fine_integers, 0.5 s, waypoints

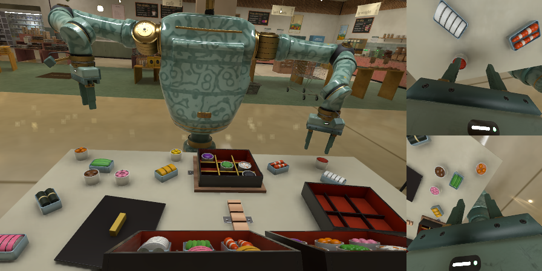R 293 -401 213, 1 0 -100, -74 -68 0, 46. L 330 412 91, 0 -1 -100, -44 -90 1, 58. Base. Camera 1019 -78 447, -90 8 -42, 6 100 7
29305,-40060,21306,-28747,12653,-123,4643,32993,41160,9122,30477,-7134,12,5836,0,0,0

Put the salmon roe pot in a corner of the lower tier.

29351,-40030,21346,-28606,12714,-16,4643,31640,45917,6301,30707,-6549,-79,5836,0,7,-4
